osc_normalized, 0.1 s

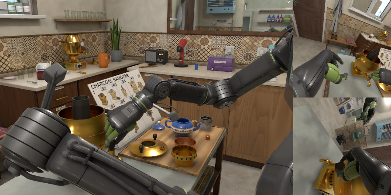R 582 33 918, 52 -5 -85, 26 96 11, 18, tips 16 24 124, 16 68 125, 6 46 62, -10 43 56, -22 42 51. L 590 296 1038, 7 -81 -58, -100 -9 0, 20, tips 15 -22 124, 15 -71 125, 6 -43 74, -10 -40 66, -21 -39 59. Base. Camera 250 688 1279, 30 -91 -28, -95 -32 0

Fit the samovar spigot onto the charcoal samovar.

[0.000, 0.000, 0.000, 0.000, 0.000, 0.000, 0.95, -0.004, -0.033, 0.010, -0.006, 0.033, 0.012, 0.000, 0.000, 0.000, 0.000, 0.000, 0.000, 0.000, 0.000, 0.000, 0.000, 0.000, 0.000, 0.000, 0.000, 0.000, 0.59, 0.000, 0.000, 0.000, 0.000, 0.000, 0.000, 0.000, 0.000, 0.000, 0.000, 0.000, 0.000, 0.000, 0.000, 0.000, 0.000, 0.000, 0.000]
